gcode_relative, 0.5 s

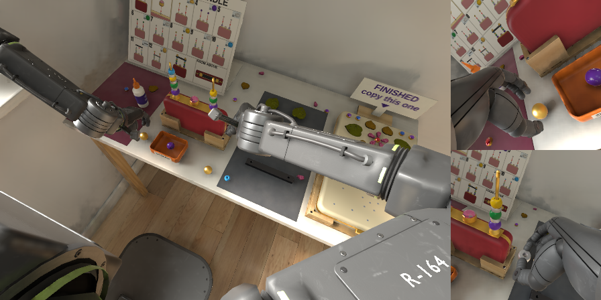R 482 -108 165, 1 42 -91, 100 -1 1, 6, tips 15 25 90, 15 50 92, 6 38 53, -9 35 47, -18 35 43. L 425 166 41, -1 0 -100, -99 -17 1, 45, tips 13 -11 104, 20 -68 105, 6 -68 105, -8 -34 55, -18 -33 50. Base. Camera 149 -220 644, 47 17 -87, 41 -91 4

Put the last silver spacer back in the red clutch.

T1 G91 G1 X37.7 Y42.2 Z74.9 A0.0 B0.0 C0.0 S4.0
T1 M100 (thumb) -0.4 -4.4 1.9
T1 M100 (index) -0.5 4.0 1.9
T2 G91 G1 X0.1 Y0.3 Z-0.1 A0.0 B0.0 C0.0 S45.3
